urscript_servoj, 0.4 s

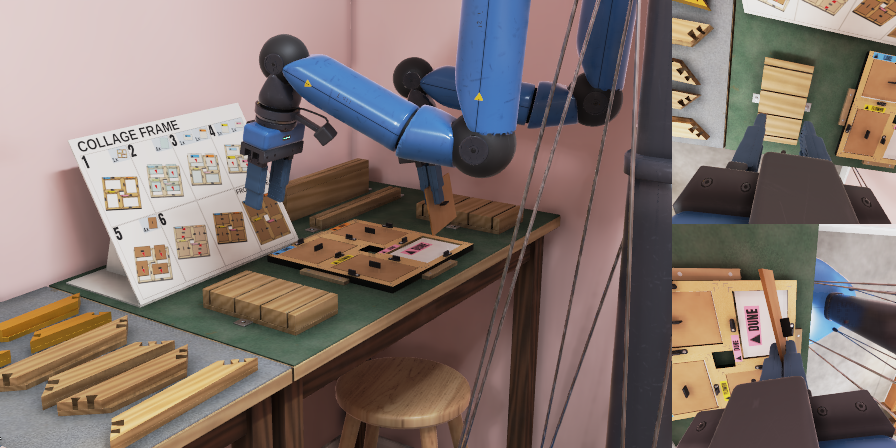R joints -25 -3 105 2 -113 106, 341 -83 119, -19 -5 -98, -97 -18 19, 7. L joints 15 -4 120 3 -105 -15, 425 298 196, 20 0 -98, -1 -100 0, 44. Torso joints 809. Base. Camera -549 1426 614, 57 -77 -30, -81 -59 -1
servoj([-0.4411, -0.0563, 1.8336, 0.0405, -1.9679, 1.8423]) # right
rq_move(237) # right
servoj([0.2684, -0.0783, 2.1014, 0.0544, -1.8245, -0.2566]) # left
rq_move(136) # left
set_torso([0.809])
set_base([0.000, 0.000, 0.0000])

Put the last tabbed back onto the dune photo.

servoj([-0.5051, 0.0068, 1.6870, 0.0657, -1.9247, 1.8740]) # right
rq_move(255) # right
servoj([0.2684, -0.0792, 2.1025, 0.0551, -1.8245, -0.2564]) # left
set_base([0.000, 0.000, -0.0004])
